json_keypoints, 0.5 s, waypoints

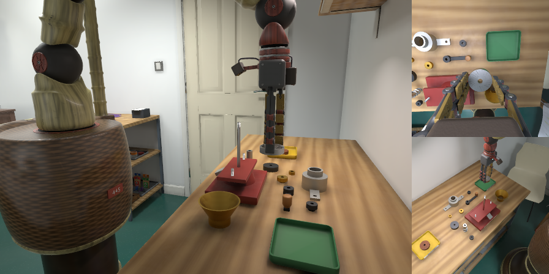R 647 63 196, 1 0 -100, 7 -100 0, 54. Base. Camera 755 -520 346, -42 88 -23, 91 42 -3
{"arm": {"points": [646.5, 62.8, 315.9, 644.7, 99.6, 195.8, 650.2, 25.8, 195.9]}, "base": [0.0, 0.0, 0.000]}

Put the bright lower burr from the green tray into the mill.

{"arm": {"points": [525.8, 194.2, 369.2, 523.0, 227.3, 249.4, 527.8, 162.3, 249.1]}, "base": [-0.2, 0.1, 0.000]}
